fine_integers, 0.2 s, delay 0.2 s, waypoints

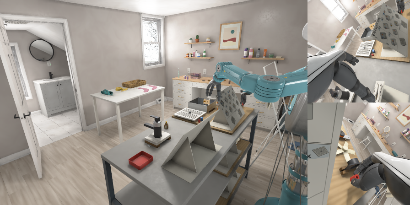R 521 -436 102, 0 0 -100, 58 -81 0, 9, tips 16 33 124, 22 58 125, 4 57 126. L 507 289 342, 0 0 -100, -82 57 0, 96, tips 15 12 123, 21 -106 124, 4 -106 125. Base. Camera 66 1301 665, 66 -68 -32, -73 -68 -4
52112,-43618,10241,29901,9617,-21,943,1585,3300,12384,2162,5797,12502,370,5689,12551,50688,28888,34176,14588,-27821,59,9600,1520,1196,12311,2118,-10568,12423,409,-10622,12529,0,0,0

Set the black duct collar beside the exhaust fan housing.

55476,-41411,10571,26230,17267,0,0,1638,3943,12202,2124,5418,12372,396,5384,12433,50691,28887,34173,14669,-27770,65,9600,1520,1196,12311,2118,-10567,12423,409,-10621,12529,-9,1,-3
